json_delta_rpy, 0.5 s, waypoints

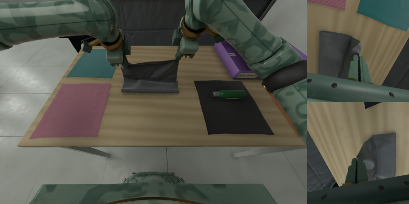R 608 -103 144, 39 6 -92, -92 2 -39, 1. L 611 121 110, 40 -5 -92, 92 0 40, 2. Base. Head 0 57. Camera 221 0 400, 54 0 -84, 0 -100 0

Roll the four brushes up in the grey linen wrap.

{"right": {"position": {"x": -22.5, "y": 0.1, "z": 10.2}, "rotation": {"roll": 0.0, "pitch": -2.8, "yaw": 0.0}, "grip": 0.00}, "left": {"position": {"x": -21.9, "y": 2.7, "z": 22.5}, "rotation": {"roll": -0.1, "pitch": -3.0, "yaw": 0.0}, "grip": 0.00}, "head": {"pan": -0.2, "tilt": 0.0}}
